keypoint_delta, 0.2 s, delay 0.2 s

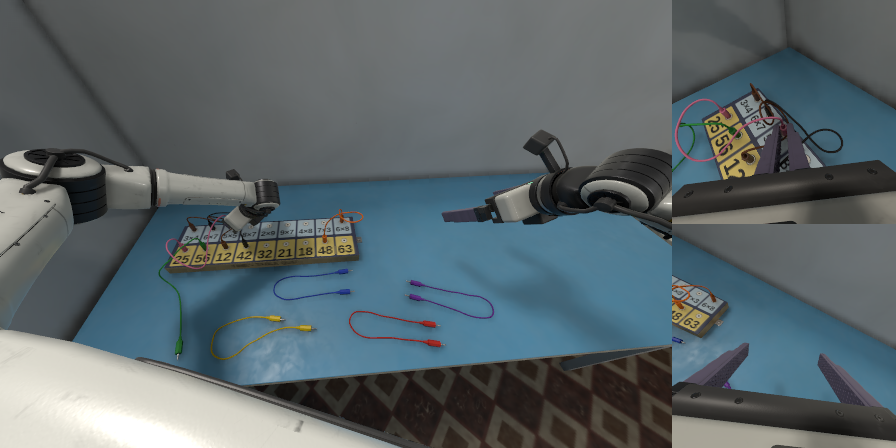R 322 360 381, -8 76 65, 93 -18 32, 128. L -331 522 476, -65 70 31, 43 0 90, 12. Base. Head 14 48. Camera 588, 0 74 67, 100 0 0

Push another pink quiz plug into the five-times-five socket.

R500500500 L499512497497503486507503508 B500500500
